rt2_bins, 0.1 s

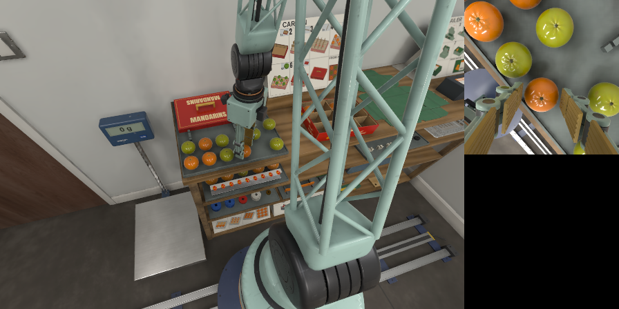R 440 -123 56, 0 0 -100, 49 -87 0, 62. Camera 44 171 640, 53 -32 -79, -52 -86 0

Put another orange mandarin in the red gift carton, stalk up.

0 128 128 128 128 128 129 184
